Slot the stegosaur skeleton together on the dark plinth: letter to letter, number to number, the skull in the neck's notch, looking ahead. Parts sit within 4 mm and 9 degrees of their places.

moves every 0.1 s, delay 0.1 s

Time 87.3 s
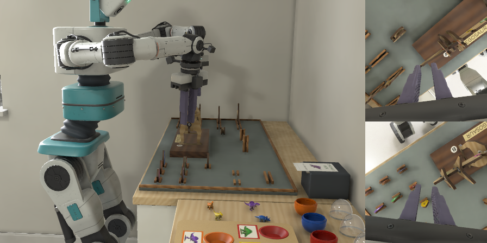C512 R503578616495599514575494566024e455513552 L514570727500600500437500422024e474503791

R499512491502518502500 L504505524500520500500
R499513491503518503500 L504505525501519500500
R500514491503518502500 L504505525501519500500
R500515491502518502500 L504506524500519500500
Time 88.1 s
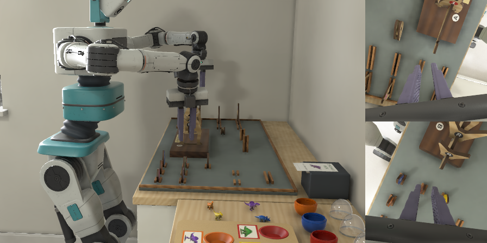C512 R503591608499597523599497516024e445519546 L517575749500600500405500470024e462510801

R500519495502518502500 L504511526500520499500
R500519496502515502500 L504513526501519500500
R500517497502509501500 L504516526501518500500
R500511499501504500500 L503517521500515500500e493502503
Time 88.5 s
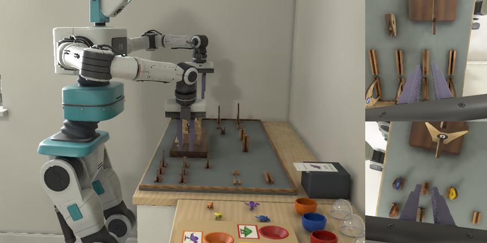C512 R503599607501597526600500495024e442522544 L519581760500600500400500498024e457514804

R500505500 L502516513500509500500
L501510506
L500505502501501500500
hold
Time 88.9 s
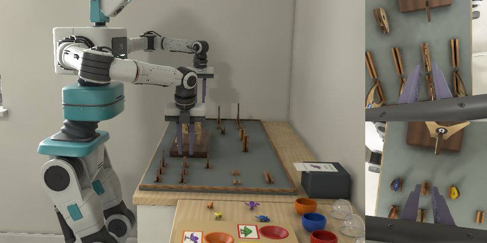C512 R503600607502597526600500493024e442523544 L519586764500600500400500507024e456514804

L500500499500500500500
hold
R500502500
R500507500
R500511500
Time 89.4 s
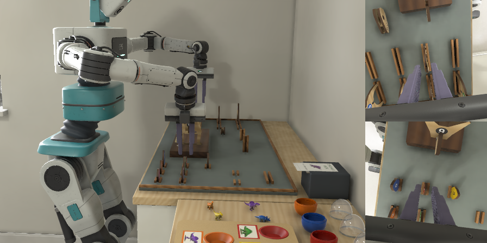C512 R503600607502597526600500494024e442523544 L519586764500600500400500507024e456514804

R500512500
R500511500
R500508500
hold
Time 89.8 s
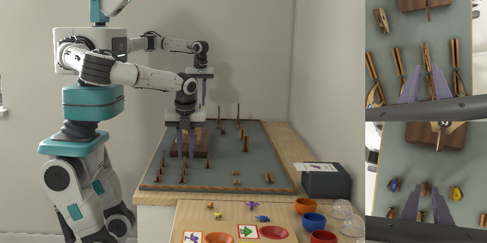C512 R503606607502597526600500494024e443525545 L519586764500600500400500507024e456514804

R500501500
R500500500500500500476
hold
hold
hold
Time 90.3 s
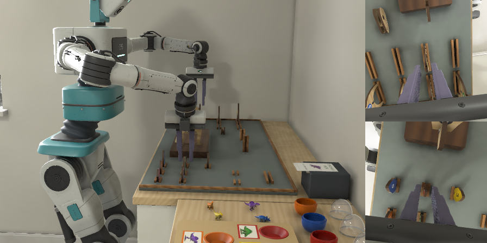C512 R503606607502597526600500494021e443525545 L519586764500600500400500507024e456514804

hold
hold
R500499500
R500494500
R500487500
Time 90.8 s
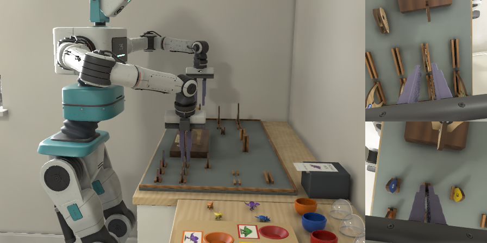C512 R503606607502597526600500494005e443525545 L519586764500600500400500507024e456514804

R500478500e499490499
R500470501e501486500
R500461505500500501500
R501455511
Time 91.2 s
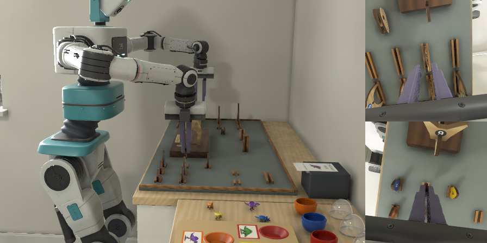C512 R503595607502597526600500494005e442519544 L519586764500600500400500507024e456514804

R502453518
R502455524
R502460531
R503465537500500500500
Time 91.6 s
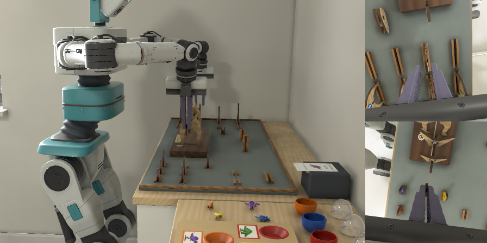C512 R503577614501597526600500494005e446514546 L519586764500600500400500507024e456514804

R504470542e527481521
R504475545
R504480548
R504484550
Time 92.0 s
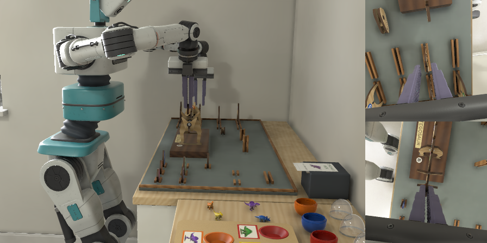C512 R505563632501597525600500494005e458507556 L519586764500600500400500507024e456514804

R504487550
R504490551
R504493552
R505496552e521490540
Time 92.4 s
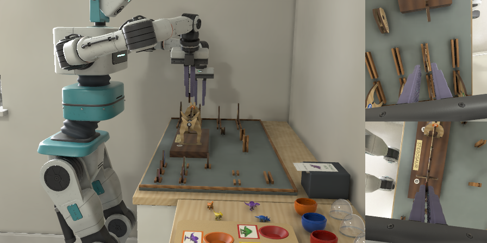C512 R506558654501597525600501494005e471502571 L519586764500600500400500507024e456514804

R505499551
R504501551
R504504552
R504506551
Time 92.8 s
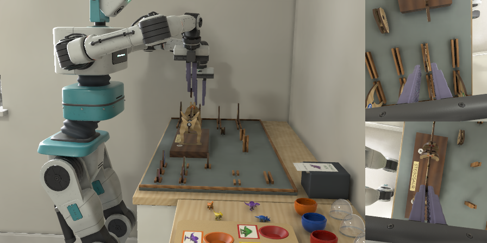C512 R508557676501597525600501494005e479499590 L519586764500600500400500507024e456514804

R504509550
R504512547
R504514540
R503515531
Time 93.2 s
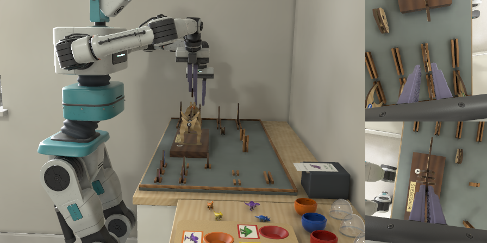C512 R509561698501597525600501494005e484500611 L519586764500600500400500507024e456514804

R502514519
R501511510
R501506503
hold
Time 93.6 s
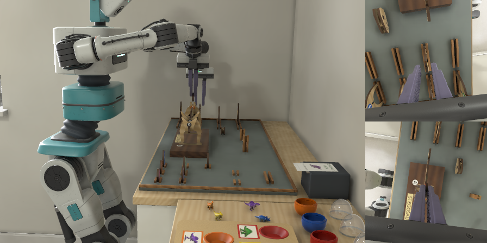C512 R510566708501597526600500494005e484503620 L519586764500600500400500507024e456514804

R500500500
hold
L500501500
R500502500 L500505501
R500505500 L499510501
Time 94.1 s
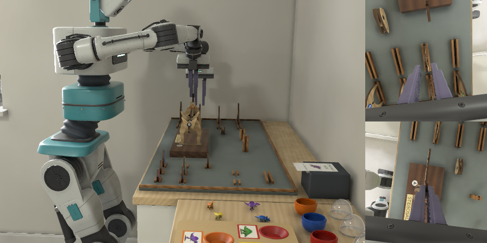C512 R510567708501597526600500493005e484504620 L519586764500600500400500507024e456514804

R500507501 L499513500
R500507501 L500513499
R500507500 L500510500
R500508499 L500506500
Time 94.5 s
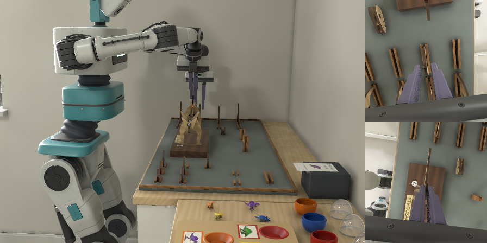C512 R510569709501597526600500493005e484505620 L519591764500600500400500507024e456515804

R500510499 L500503500
R500513499
R500510499
hold
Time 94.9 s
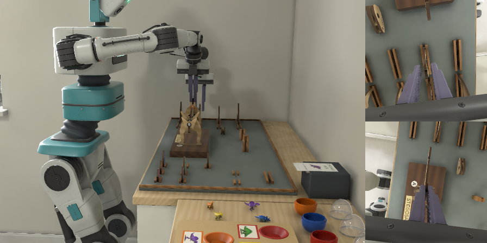C512 R510573708501596526600500494005e485507620 L519593764500600500400500507024e456515804

R500502499
R500501499
hold
hold
R500501500499500500519 L500500500500500500476
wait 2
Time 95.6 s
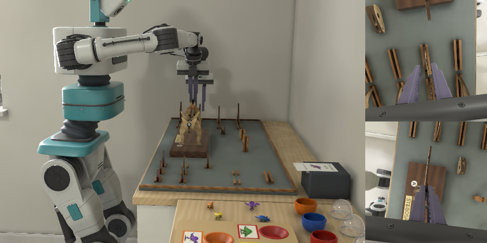C512 R510573708502597526600500494005e485507620 L519593764500600500400500507023e456515804

hold
hold
R500499500
R500496500 L500497500
R500490500 L500491500
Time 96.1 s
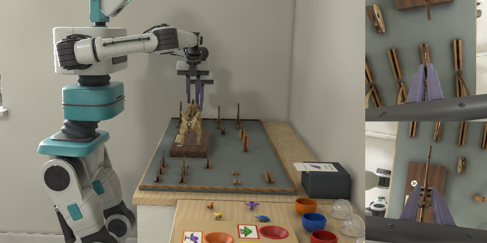C512 R510573708501597525600500494024e485507620 L519593764500600500400500507006e456515804

R499484494 L500483498500498500500
R497480485 L499475493500493500500
R494481472499500500500 L498469485500488500500
R490484460 L497467478500485500500
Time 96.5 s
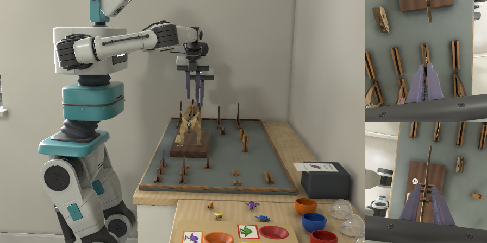C512 R510567705502597525600500494024e484504617 L519586763500600500400500502006e456514804

R488489451498500500500e494489456 L496469474500483501500
R488494448e491491454 L496472471500482501500
R487498447497500501500 L496475471500482500500
R487501446 L496477471500482500500
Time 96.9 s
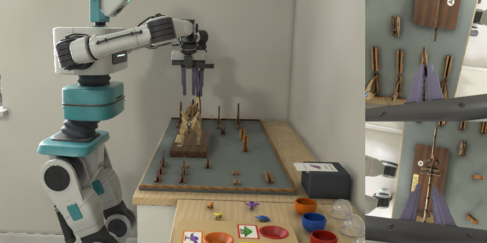C512 R505562686503597524600499494024e482499598 L517572752500600500403500477006e461510801

R487503446497500501500 L496479471500481500500e515485488
R487505446497500501500 L497480470500481500500e515484487
R487507446497500501500 L496481470499482500500e515486486
R488508446497500501500 L496483470499482500500e515486485
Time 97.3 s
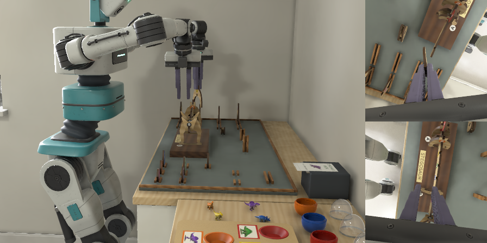C512 R499563659502598520600499493024e471500573 L515562737500600500415500448006e469502795

R488509447497500501500 L496484470500482500500
R487511448497500501500 L496485469500482500500
R487513448497500501500 L496486468499482500500
R488514448497500501500 L496488468499481500500
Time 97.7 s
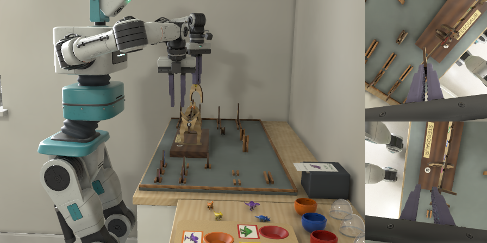C512 R494567639502599517600500493024e462503560 L514555726500600501429501429006e475497789

R488515449497500501500 L496490467500481500500
R488517450497500500500e461511474 L495491466500482501500
R489520450497500500500e460510477 L495495464500482500500e513484474
R489523452e461512481 L495499463499482500500e512485473
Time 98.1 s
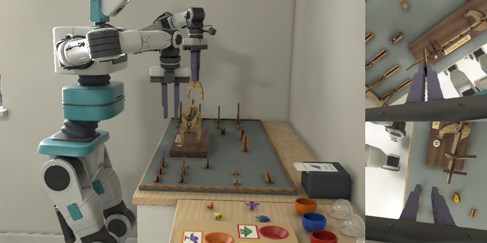C512 R488575614501599513600500493024e440510544 L512550709500600500455500411006e483490776

R489527455498500501500 L495507464499482500500
R490531458497500500500 L496516467499482500500
R492533465497500500500 L497525474500484500500
R494532476 L498529482500486500500
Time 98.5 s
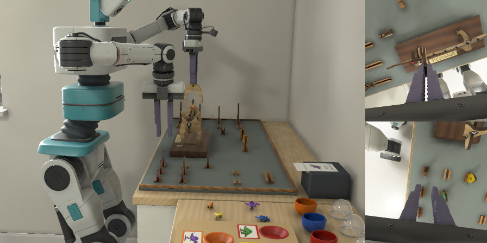C512 R484585597501599511600500493024e428515539 L510554696500600500477500403006e487487767

R497528486 L499527491499489500500
R499521493499500500500 L499520497499494500500
R499512498 L500512500
R500504500 L500505500
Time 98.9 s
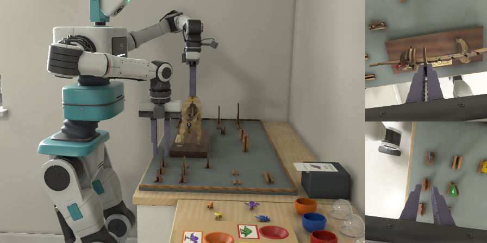C512 R483597589500600509600500493024e423518538 L509565690500600500493500400006e491490763

hold
hold
R500500500
R500501500 L500500500
R500505500 L500502500
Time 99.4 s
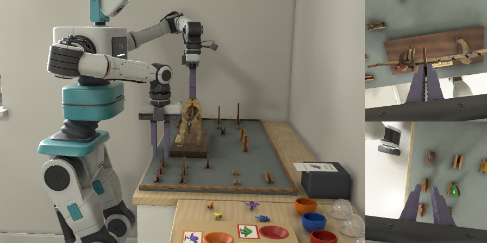C512 R482599589501600509600500493024e423519538 L509566690500600500493500400006e491491763

R501509500 L500504500
R501513499 L500506500
R500514500 L500507500
R500512500 L500510500
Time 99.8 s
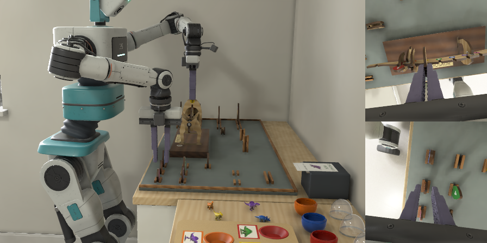C512 R483604589500600509600500493024e424520538 L509568690500600500493500400006e491492763

R500509500 L500512500
R500506500 L500514500
R500504500 L500514500
L500510501
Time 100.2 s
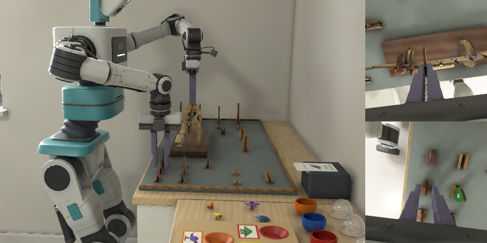C512 R483607589500600509600500493024e425521538 L509573690500600500493500400006e492493763

hold
L500502501
L500501501
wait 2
R500499500500501500476 L500500501500500500518
hold
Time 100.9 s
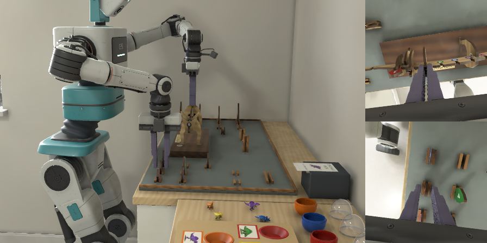C512 R483607589501600509600500493024e425521538 L509574690500600499493499400006e492494763

hold
hold
hold
hold
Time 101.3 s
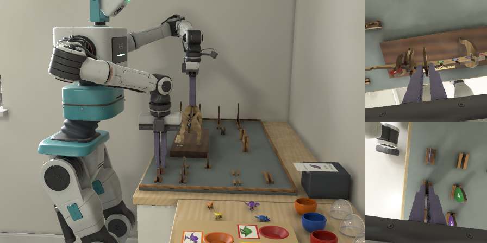C512 R483607589501600509600500492005e425521538 L509574691500600499493499400024e492494763

R500497500 L500497499
R500491500 L500491499
R501482501 L500485500
R501473504 L500483501
